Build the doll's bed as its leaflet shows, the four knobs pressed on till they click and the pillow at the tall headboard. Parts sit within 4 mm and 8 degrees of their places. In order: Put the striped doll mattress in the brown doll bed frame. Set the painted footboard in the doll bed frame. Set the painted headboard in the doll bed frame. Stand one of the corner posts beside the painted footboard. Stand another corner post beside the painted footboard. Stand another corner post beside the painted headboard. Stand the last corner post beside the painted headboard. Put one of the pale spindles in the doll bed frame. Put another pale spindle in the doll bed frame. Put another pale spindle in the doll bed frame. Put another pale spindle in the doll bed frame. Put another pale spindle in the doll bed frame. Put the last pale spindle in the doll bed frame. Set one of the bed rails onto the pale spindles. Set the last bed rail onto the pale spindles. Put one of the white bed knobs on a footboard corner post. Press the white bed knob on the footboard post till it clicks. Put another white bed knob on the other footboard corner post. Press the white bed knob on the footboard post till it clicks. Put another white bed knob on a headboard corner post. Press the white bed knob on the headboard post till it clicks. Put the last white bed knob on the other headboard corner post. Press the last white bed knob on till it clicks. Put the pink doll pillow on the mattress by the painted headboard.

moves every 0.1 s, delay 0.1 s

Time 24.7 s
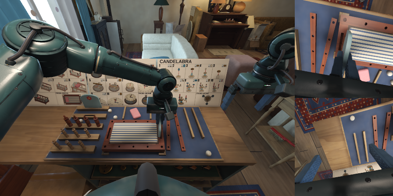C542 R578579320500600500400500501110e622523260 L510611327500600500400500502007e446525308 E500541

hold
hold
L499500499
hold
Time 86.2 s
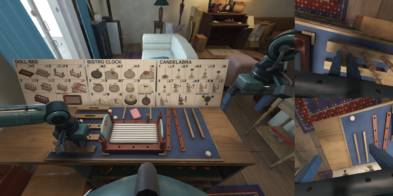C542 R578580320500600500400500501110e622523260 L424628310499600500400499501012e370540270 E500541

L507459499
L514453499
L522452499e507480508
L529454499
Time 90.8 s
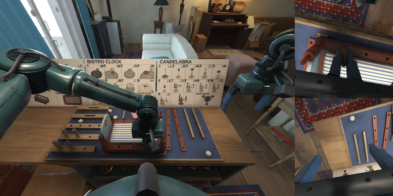C542 R578580320500600500400500501110e622523260 L495622309499600500400499501012e427536309 E500541

hold
hold
hold
hold
L500486500
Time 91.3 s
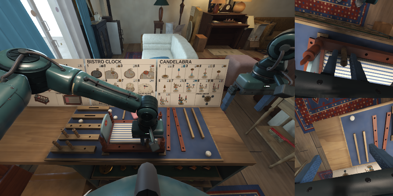C542 R578580320500600500400500501110e622523260 L495622309499600500400499501027e427536309 E500541

L499471500
L496458501
L491453501
L475461504e471476488
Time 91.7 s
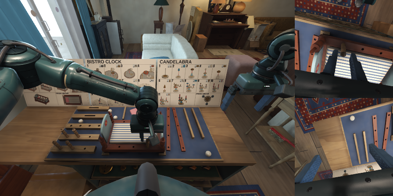C542 R578580320500600500400500501110e622523260 L494608310500600500400500500027e422527307 E500541

L458474508e459484484
L448484510e451493480
L446490510e450496476
L445493510
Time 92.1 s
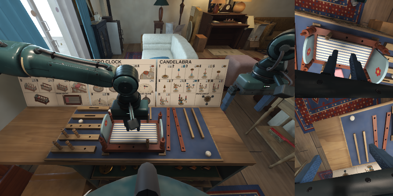C542 R578580320500600500400500501110e623523260 L476597313500600500400500501027e402522298 E500541

L445494510
L445499510
L445504511
L445507510e468509469
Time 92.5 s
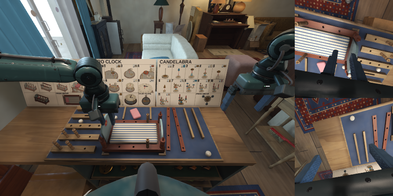C542 R578580320500600500400500501110e622523260 L455595317500600500400500501027e387524289 E500541

L446509510
L448515510
L449522510
L451525510
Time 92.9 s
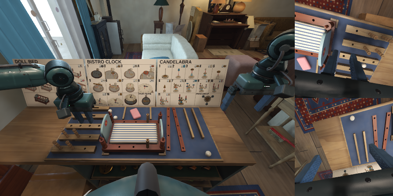C542 R578580320500600500400500501110e622523260 L429601322500600499400500501027e372532273 E500541

L454526509
L465524506e493506488
L478520504e497504495
L490511503
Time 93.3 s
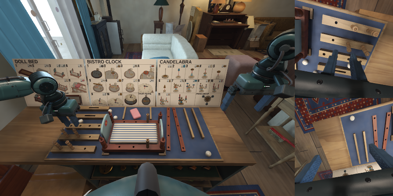C542 R578579320500600500400500501110e623523260 L412612325500600499400500501027e369535267 E500541

hold
L500500500
hold
L500501500
L500508500
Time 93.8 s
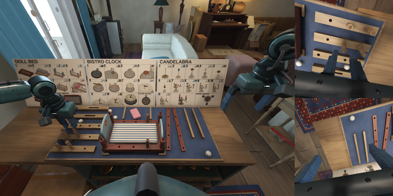C542 R578580320500600500400500501110e622523260 L410614325500600500400500501027e369536267 E500541

L501516500
L501524500
L500528500
L500524500
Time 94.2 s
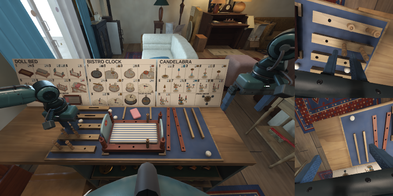C542 R578580320500600500400500501110e622523260 L410620325500600499400500501027e369538269 E500541

L500517500
L500509500
hold
hold
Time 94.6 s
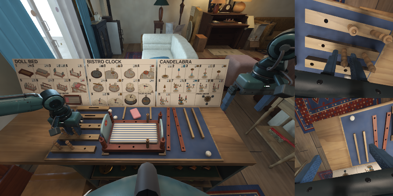C542 R578580320500600500400500501110e622523260 L410628325500600499400500501027e370541271 E500541

L500499500500500500472
hold
hold
hold
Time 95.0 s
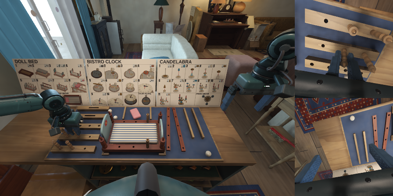C542 R578580320500600500400500501110e622523260 L410628325500600499400500501013e370541271 E500541

hold
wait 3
L500486500
L502471501e498489495
L509459502e500485498
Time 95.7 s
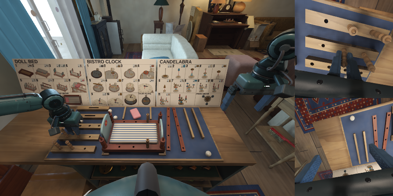C542 R578580320500600500400500501110e622523260 L410624325500600500400500500012e370538269 E500541

L518454504e503484503
L529456507e510483514
L536461509
L539463510
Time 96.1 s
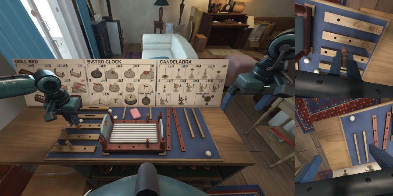C542 R578580320500600500400500501110e623523260 L418607327500600500400500501012e371533272 E500541

L540463510
L540464510
L541467511e527480524
L546480512e532483527
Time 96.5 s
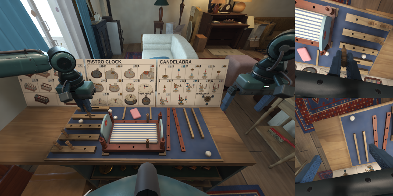C542 R578580320500600500400500501110e622523260 L435591331499600500400499500012e380526282 E500541

L550495513e537491530
L548513513
L544526512
L541534511
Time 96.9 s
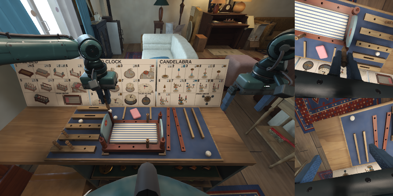C542 R578580320500600500400500501110e622523260 L457590337499600499400499500012e399523297 E500541

L539538510
L536540510e535519520
L533540509e533519516
L524535507e525519511
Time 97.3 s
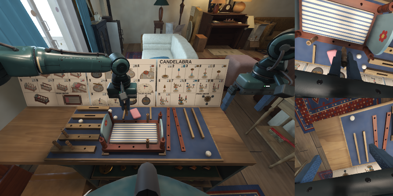C542 R578580320500600500400500501110e622523260 L472604341499600499400499500012e411529304 E500541

L514528504e515515506
L505516502
hold
hold
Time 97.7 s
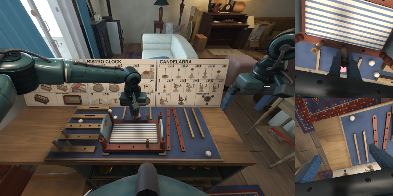C542 R578580320500600500400500501110e622523260 L480615343499600500400499501012e419535308 E500541

hold
L500500501
L500502501
L500504500
L500505500
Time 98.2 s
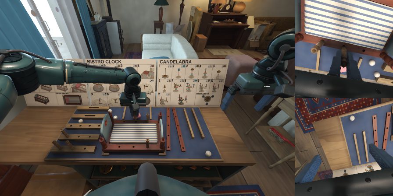C542 R578580320500600500400500501110e622523260 L480616343499600500400499501012e419536308 E500541

L500505500
L500506500
L500506500
L500507500
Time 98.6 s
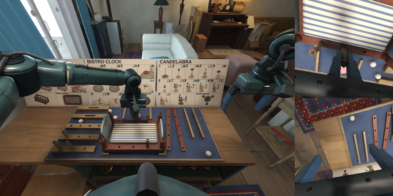C542 R578580320500600500400500501110e622523260 L480618343499600500400499501012e419537308 E500541

L500507501
L500505500
L500505500
L500506500
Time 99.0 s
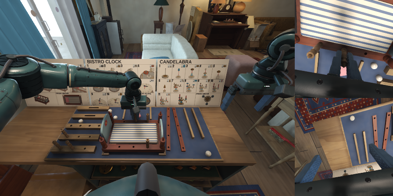C542 R578580320500600500400500501110e622523260 L480620343499600500400499501012e420538308 E500541

L500505501
hold
hold
hold
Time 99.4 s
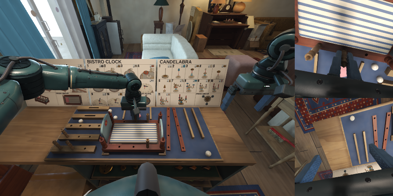C542 R578580320500600500400500501110e622523260 L480622343499600500400499501012e420539308 E500541

L500500500
hold
hold
hold
L500500501500500500515
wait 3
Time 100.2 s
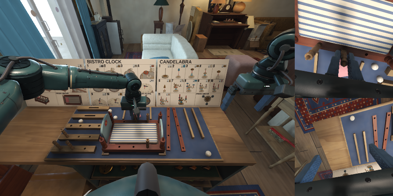C542 R578580320500600500400500501110e622523260 L480622344499600500400499501022e420539308 E500541

hold
hold
L500488499
L499475499
L497462499
